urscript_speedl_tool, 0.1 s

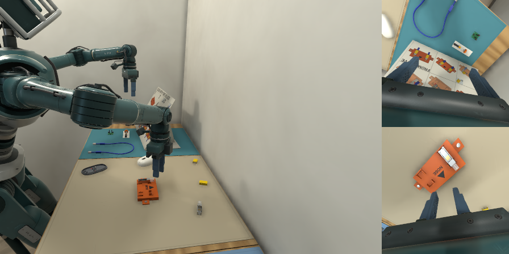R -88 424 795, 0 100 1, 29 -1 96, 33. L -310 234 1295, 0 100 0, -52 0 86, 110. Base. Camera 508, 2 30 95, 100 -7 0

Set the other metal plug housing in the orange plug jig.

speedl(in_tool([-0.184, -0.022, -0.006, 0.00, 0.02, 1.35]), a=5) # right
rq_move(179) # right
speedl(in_tool([0.000, 0.000, 0.000, 0.00, 0.00, 0.00]), a=5) # left
rq_move(0) # left
set_base([0.000, 0.000, 0.00])
